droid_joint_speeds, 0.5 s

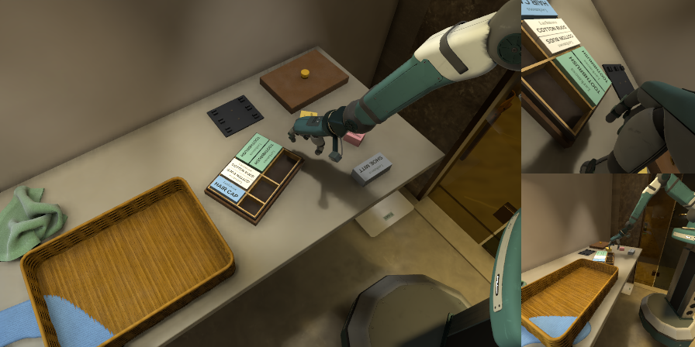R joints 14 46 108 -15 -13, 623 -133 888, 3 -14 -99, 100 -7 4, 41, tips 15 9 125, 15 85 126, 6 44 74. Torso joints 706. Base. Camera 433 478 1704, 26 -48 -84, -88 -48 0

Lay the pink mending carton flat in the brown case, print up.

[0.39, -0.07, 0.28, -0.26, -0.49, 0.56, 0.000, 0.000, 0.000, 0.000, 0.000, 0.000, 0.000, 0.000, 0.000, 0.000, 0.000, 0.000, 0.000]
